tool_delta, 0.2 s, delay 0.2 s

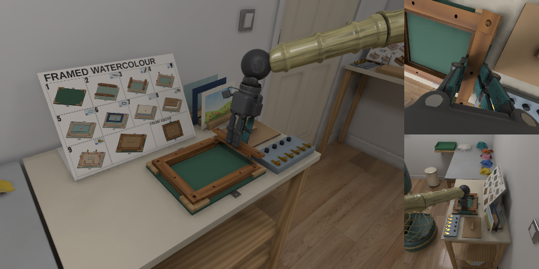R 135 445 709, -13 98 -16, 76 20 61, 27. Camera 1316, 3 52 85, 100 -5 0

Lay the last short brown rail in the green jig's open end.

R500500504500500500473
